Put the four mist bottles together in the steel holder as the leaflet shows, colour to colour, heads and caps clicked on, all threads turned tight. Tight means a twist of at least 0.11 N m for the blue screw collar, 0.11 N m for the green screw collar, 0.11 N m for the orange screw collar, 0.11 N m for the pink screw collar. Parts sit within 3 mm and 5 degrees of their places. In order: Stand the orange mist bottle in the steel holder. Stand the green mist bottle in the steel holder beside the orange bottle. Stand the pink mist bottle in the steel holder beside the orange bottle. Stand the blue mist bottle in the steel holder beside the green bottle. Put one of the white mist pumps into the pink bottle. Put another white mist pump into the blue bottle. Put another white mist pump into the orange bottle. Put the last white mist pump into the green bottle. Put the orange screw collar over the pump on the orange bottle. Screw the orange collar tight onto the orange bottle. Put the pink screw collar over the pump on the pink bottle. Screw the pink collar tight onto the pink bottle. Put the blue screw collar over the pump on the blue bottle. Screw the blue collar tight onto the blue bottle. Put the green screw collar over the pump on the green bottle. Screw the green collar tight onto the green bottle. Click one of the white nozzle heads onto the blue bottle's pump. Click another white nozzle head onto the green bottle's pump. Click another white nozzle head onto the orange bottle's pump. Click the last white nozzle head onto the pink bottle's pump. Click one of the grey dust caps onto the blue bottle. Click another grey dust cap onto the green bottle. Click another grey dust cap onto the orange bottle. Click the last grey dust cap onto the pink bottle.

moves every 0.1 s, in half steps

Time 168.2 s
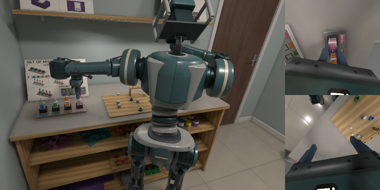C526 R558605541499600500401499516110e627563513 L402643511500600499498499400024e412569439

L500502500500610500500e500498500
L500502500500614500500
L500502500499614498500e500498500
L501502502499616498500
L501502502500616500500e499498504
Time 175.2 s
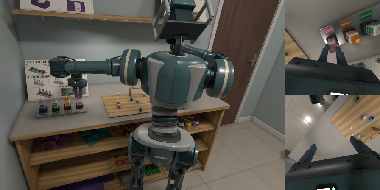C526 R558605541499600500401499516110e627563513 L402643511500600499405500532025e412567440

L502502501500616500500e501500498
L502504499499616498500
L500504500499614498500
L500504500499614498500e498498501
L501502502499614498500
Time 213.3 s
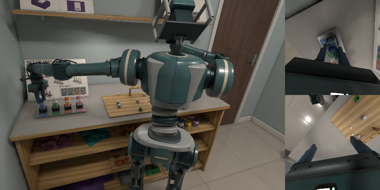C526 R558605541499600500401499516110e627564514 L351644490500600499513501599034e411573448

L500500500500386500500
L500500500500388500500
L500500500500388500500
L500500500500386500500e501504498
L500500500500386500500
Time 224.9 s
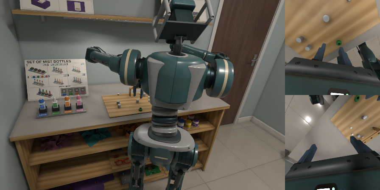C526 R558605541499600500401499517110e627564514 L505641522500600500586500449043e433569514

L531550461500528500500
L511550479499516498500
L502540493
L499526498
L500514500
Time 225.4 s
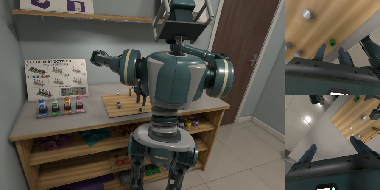C526 R558605541499600500401499516110e627564514 L509652517500600500579500438043e438575518

L500506500
hold
L500500500
hold
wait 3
L500516500
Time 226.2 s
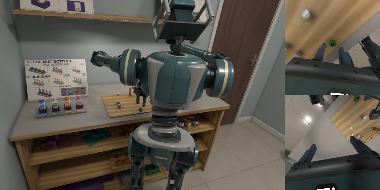C526 R558605541499600500401499517110e627564514 L509653517500600500579500438043e438576518

L499532498
L499540498
L500540500500500500494
L500534500
L500524500
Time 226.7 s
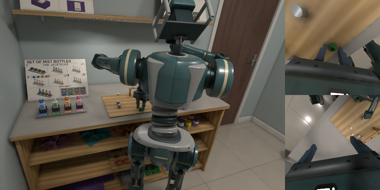C526 R558605541499600500401499517110e627564514 L509662517500600500579500438037e439580518

L500512500
hold
hold
L500500500500500500463
hold
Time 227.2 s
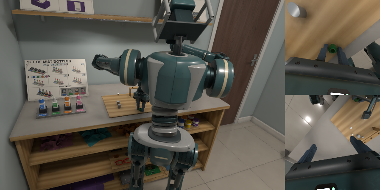C526 R558605541499600500401499516110e627564514 L509664517500600500579500438027e439581518

hold
hold
hold
hold
L484484508500486500500
L464468522500470500500
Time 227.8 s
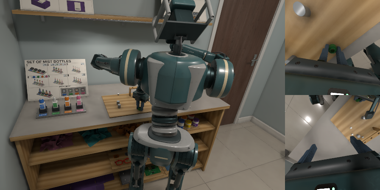C526 R558605541499600500401499516110e627564513 L507661518500600500583500444024e438580517

L449466532500450500500
L437474537500434500500
L434482540500426500500
L432484541501424502500
L432484539499424502500e464476456
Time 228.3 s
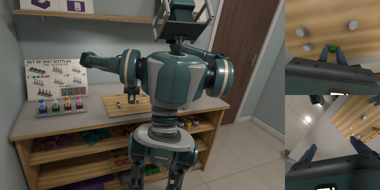C526 R558605541499600500401499516110e627564514 L490655528500600500600500502024e425575504

L429482535498424501500e467478453
L427482528500424500500
L424480518501424502500
L423480508501426502500
L425480497500426500500
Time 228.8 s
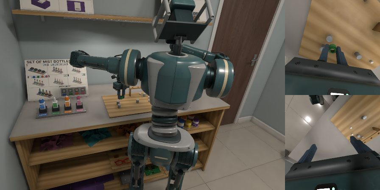C526 R558605541499600500401499516110e627564514 L470650532500600500575500566024e416571489

L426480486500426500500
L426480480498424501500
L425480476499424502500
L425480476501424502500
L427480474500426500500
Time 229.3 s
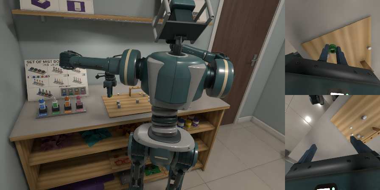C526 R558605541499600500401499516110e627564514 L451645526500600500515500599024e411567469

L425478474500424500500e493494425
L427480476498426501500e496498431
L427480476498426501500e500500436
L425480474498424501500e503498439
L427480476500424500500e506500443
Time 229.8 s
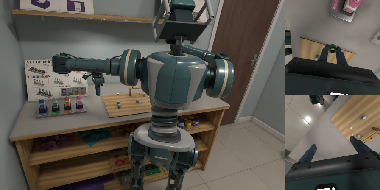C526 R558605541499600500401499516110e627564514 L431639519500600500448500586024e410566451

L425480476501424502500e507502448
L425480476501424502500e509502454
L425480476500424500500e508500459
L425478476500426500500e507500465
L425478474500426500500e507500471
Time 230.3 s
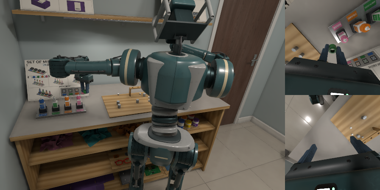C526 R558605541499600500401499516110e627564514 L412634513500600500405500532024e413567439

L427480474498426501500e506500476
L427480476500424500500e505502480
L425480476500424500500e504500484
L425480476501426502500e503500487
L427480476499426502500e502500491
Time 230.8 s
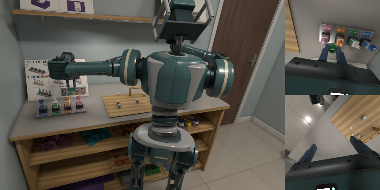C526 R558605541499600500401499516110e627564514 L392628506500600500407500465024e414567434

L425480476500424500500
L425480474500424500500
L425484474500424500500
L427492476498426501500
L434514478498426501500
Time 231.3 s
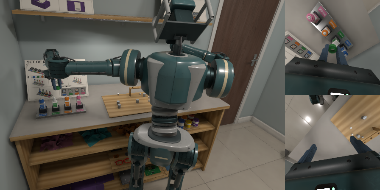C526 R558605541499600500401499517110e627564513 L373625499501600500451500413024e414566435

L448534485501430502500e495510512
L473544491501448502500e498514507
L491540496501466502500
L500528500500482500500
L501516502500492500500
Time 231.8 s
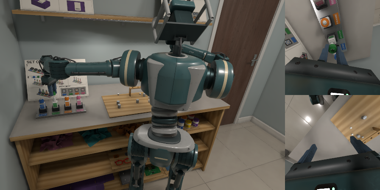C526 R558605541499600500401499516110e627564514 L368634497500600500485500401024e413568437

hold
hold
hold
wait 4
L501504502
L501510502
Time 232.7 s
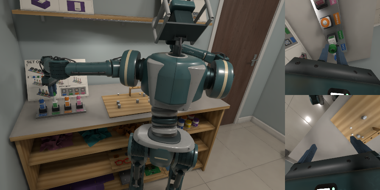C526 R558605541499600500401499516110e627564514 L368635497500600500485500401024e413568438

L501520502
L500526500
L500524500
L500520500
L500516500
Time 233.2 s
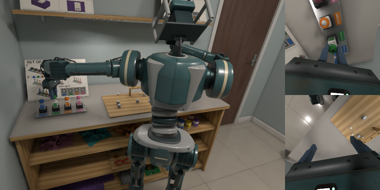C526 R558605541499600500401499516110e627564514 L368641497500600500485500401024e413569439

L500516500
L500514500
L500512500500506500500
L500510500500546500500
L498506501500588500500
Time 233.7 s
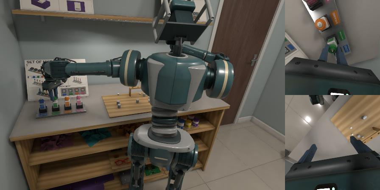C526 R558605541499600500401499516110e627564514 L368643497499600500464500407024e412569439

L500506500500610500500e500508500
L500506500500614500500
L500504500500616500500
L500504500498616501500
L500504500498618501500
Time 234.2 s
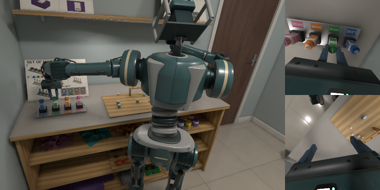C526 R558605541499600500401499516110e627564514 L368643497499600500402499481024e413570439

L500502500500616500500e500508500
L498502499500618500500
L498502499500616500500
L500502500498612501500
L500502500498614501500
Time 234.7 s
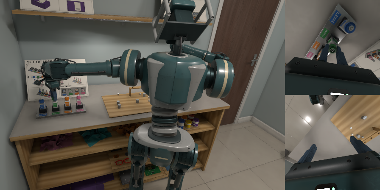C526 R558605541499600500401499516110e627564514 L368643497500600499435500576024e413570439

L500502500500614500500e501506498
L498502499500616500500
L498502501500614500500
L500502500500616500500
L500502500500614500500
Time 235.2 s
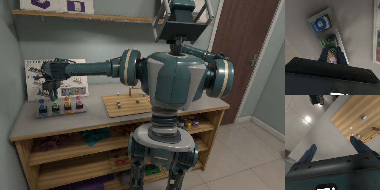C526 R558605541499600500401499516110e627564514 L368643497500600499533501594024e412570439

L500502500500608500500e501504498
L500502500500568500500
L500502500500526500500
hold
hold
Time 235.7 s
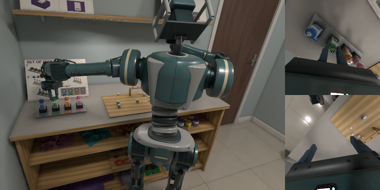C526 R558605541499600500401499516110e627564514 L368643497499600499568501573024e413571439

L498502501500500500510
hold
hold
L501500502
L502500499502492499500
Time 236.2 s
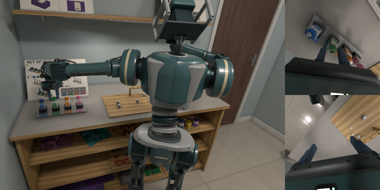C526 R558605541499600500401499517110e627564514 L368643497499600499568501573034e413571439

L500498500502454499500
L500496500500414500500
L500498500500394500500
L500500500500390500500e500504500
L500500500500390500500
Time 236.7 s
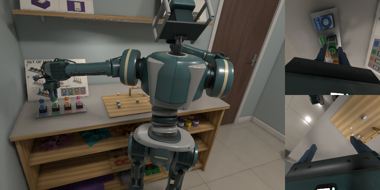C526 R558605541499600500401499517110e627564514 L368643497500600500494500600034e413570439

L500500500500390500500
L500500500500390500500
L500500500500390500500e500504500
L500500500500390500500
L500500500500388500500
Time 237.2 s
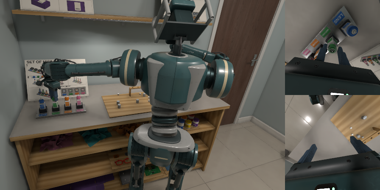C526 R558605541499600500401499516110e627564514 L368643497499600500412500548034e413571439

L500500500500390500500
L500500500500390500500
L500500500500390500500e500504500
L500500500500390500500
L500500500500390500500
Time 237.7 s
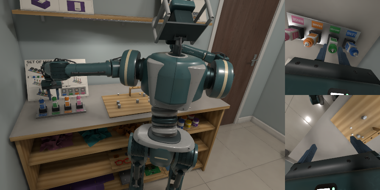C526 R558605541499600500401499516110e627564514 L368643497500600499412499453034e413570439

L500500500500388500500
L500500500500390500500e501502498
L500500500502390501500
L500500500501390502500
L500500500500390500500
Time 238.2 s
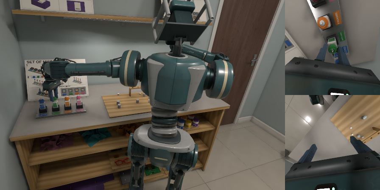C526 R558605541499600500401499516110e627564514 L368643497499600499493499400034e413569439

L501500502500390500500e501504502
L500500500502390499500
L500500500502390499500
L499500498500396500500
L500500500500434500500
